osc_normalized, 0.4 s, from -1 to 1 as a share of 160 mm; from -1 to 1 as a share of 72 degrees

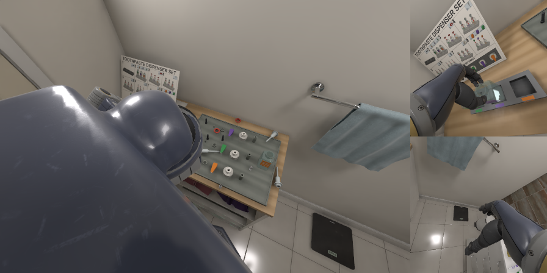R 412 -358 290, 0 0 -100, 100 9 0, 96, tips 15 -12 123, 21 106 124, 4 106 125, -13 107 122, -28 104 102. L 69 721 139, -2 2 -100, -75 -66 0, 30, tips 15 -22 125, 24 -67 125, 6 -68 126, -10 -43 56, -22 -42 51. Base. Head 58 53. Camera 71 65 719, 32 50 -80, 85 -53 0

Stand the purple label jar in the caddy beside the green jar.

[0.000, -0.003, -0.001, 0.000, 0.000, 0.000, -1.00, 0.000, 0.000, 0.000, 0.000, 0.000, 0.000, 0.000, 0.000, 0.000, 0.000, 0.000, 0.000, 0.000, 0.000, 0.000, 0.001, -0.005, -0.023, 0.000, 0.000, 0.000, 0.68, 0.000, 0.000, 0.000, 0.000, 0.000, 0.000, 0.000, 0.000, 0.000, 0.000, 0.000, 0.000, 0.000, 0.000, 0.000, 0.000, 0.000, 0.000, 0.000, 0.000]
